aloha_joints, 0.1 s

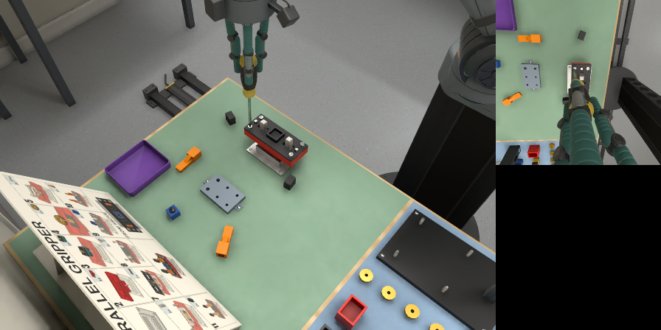R joints 3 61 30 86 -20 76 -41, 398 -364 239, 2 0 -100, -71 -71 -1, 31. Torso joints 753. Base. Camera 840 80 809, -40 -41 -82, -69 72 -3
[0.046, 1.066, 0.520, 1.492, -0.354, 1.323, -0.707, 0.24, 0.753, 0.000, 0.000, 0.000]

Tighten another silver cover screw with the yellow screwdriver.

[0.002, 1.106, 0.558, 1.446, -0.382, 1.347, -0.165, 0.17, 0.753, 0.000, 0.000, 0.000]
